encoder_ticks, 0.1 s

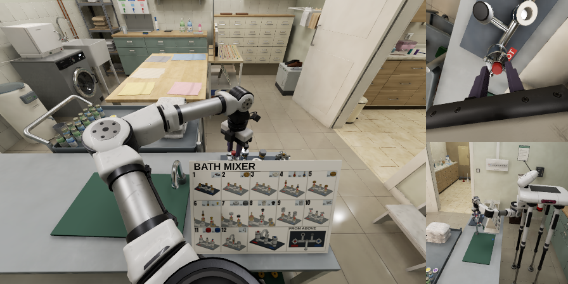R joints -43 103 88 104 77 89 -14, 722 -85 1000, -1 0 -100, -73 -68 0, 31. Torso joints 663. Base. Camera 254 0 1462, 75 0 -66, 0 -100 0
1558,3218,3050,3236,2924,3061,1884,31,663,0,0,2048

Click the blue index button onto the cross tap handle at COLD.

1558,3223,3043,3233,2916,3067,1886,31,663,0,0,2048
